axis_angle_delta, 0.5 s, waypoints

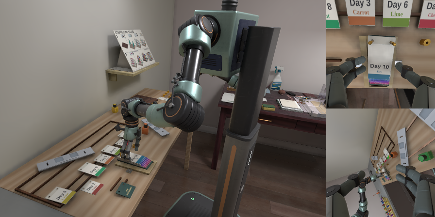R 331 -74 251, 35 79 -50, -30 -41 -86, 67, tips 0 -43 142, 12 41 143, -12 41 143. L 259 373 47, 0 0 -100, 25 -97 0, 65, tips 0 42 142, 12 -40 142, -12 -40 142. Base. Camera -315 952 615, 54 -75 -39, -80 -60 5

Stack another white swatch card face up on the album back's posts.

right position: 0.0 0.0 0.0; gripper: 6.7; thumb: 0.0 0.0 0.0; index: 0.0 0.0 -0.1; middle: 0.0 0.0 0.0
left position: 0.0 0.0 3.5; rotation: -0.16 0.33 -0.93 0.1; gripper: 4.6; thumb: 0.0 -1.3 -0.4; index: 0.0 1.1 -0.4; middle: 0.0 1.1 -0.4
base: 0.0 0.0 0.0
